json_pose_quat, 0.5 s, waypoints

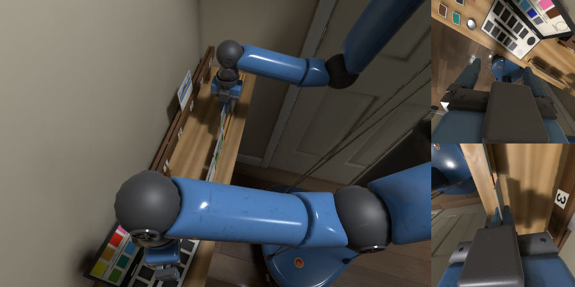R 440 -287 112, 0 0 -100, 94 -34 0, 7. L 609 188 252, 0 0 -100, 0 -100 0, 94. Base. Camera 547 301 758, -8 -56 -82, -99 10 3
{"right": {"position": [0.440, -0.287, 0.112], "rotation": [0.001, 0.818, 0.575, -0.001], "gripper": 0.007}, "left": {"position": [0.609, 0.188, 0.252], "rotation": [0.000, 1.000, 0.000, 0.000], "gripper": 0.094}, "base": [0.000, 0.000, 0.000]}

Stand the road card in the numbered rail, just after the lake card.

{"right": {"position": [0.488, -0.423, 0.191], "rotation": [0.013, 0.820, 0.571, -0.025], "gripper": 0.000}, "left": {"position": [0.610, 0.188, 0.252]}}
